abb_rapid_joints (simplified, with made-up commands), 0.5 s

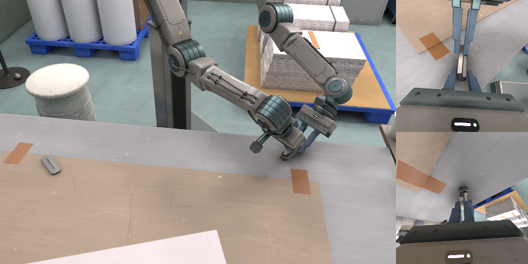R joints 39 1 56 33 -94 -88, 706 -145 50, 0 53 -85, -100 0 -1, 8. L joints 43 -15 34 35 -73 91, 700 -94 16, 0 -71 -71, -100 0 1, 26. Torso joints 828. Camera 1121 -833 754, -59 48 -65, 63 78 1
T_ROB_R: MoveAbsJ [38.5,1.3,56.3,33.0,-94.1,-88.4], v10, fine, tool0;
T_ROB_R: g_MoveTo 8.2;
T_ROB_L: MoveAbsJ [43.5,-15.0,34.2,35.3,-73.3,90.9], v10, fine, tool0;
T_ROB_L: g_MoveTo 26.4;
Set_torso [827.7];

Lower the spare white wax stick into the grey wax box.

T_ROB_R: MoveAbsJ [38.3,-0.3,56.3,28.8,-93.9,-87.7], v40, fine, tool0;
T_ROB_R: g_MoveTo 8.0;
T_ROB_L: MoveAbsJ [43.6,-15.0,33.8,35.2,-73.2,90.9], v10, fine, tool0;
T_ROB_L: g_MoveTo 23.5;
